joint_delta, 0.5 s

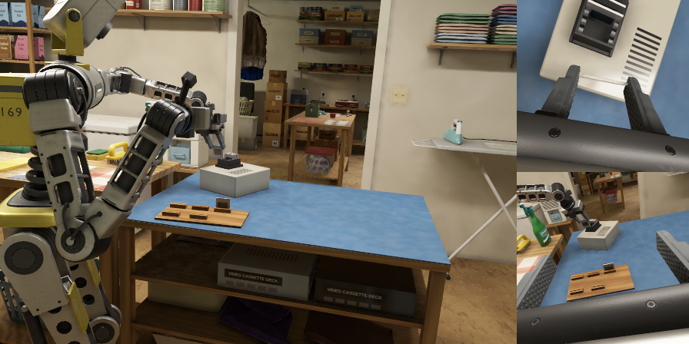R joints 10 19 16 139 -89 78 -26, 356 -119 1161, 39 92 -7, 92 -39 1, 110. L joints 100 80 -112 90 66 -58 -112, 486 552 973, 41 30 -86, 73 -68 11, 49. Torso joints 455. Base. Camera 262 -1207 1280, 22 95 -22, 98 -21 5

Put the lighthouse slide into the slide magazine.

R501500500500500500501500 L481413483233708605213497 B500500500
